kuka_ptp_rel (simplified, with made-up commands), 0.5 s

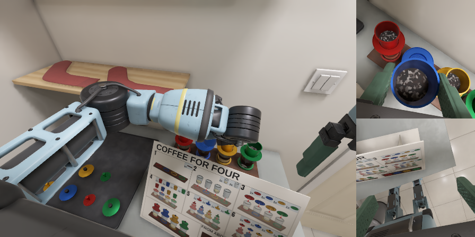R joints 129 50 -77 128 -58 104 -88, 300 -198 414, 0 0 -100, -14 -99 0, 110. L joints 104 5 -94 93 -129 102 110, 524 1 243, 59 27 -76, 41 -91 -1, 57. Torso joints 487. Base. Head 15 40. Camera 135 22 620, 74 20 -64, 26 -97 0

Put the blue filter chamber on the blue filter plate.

R: PTP_REL {A1 0.00, A2 -0.08, A3 -0.02, A4 -0.03, A5 -0.01, A6 -0.01, A7 0.04}
L: PTP_REL {A1 -5.85, A2 -11.79, A3 -1.29, A4 -24.09, A5 -0.88, A6 2.38, A7 8.44}
L: GRIP(47.0)
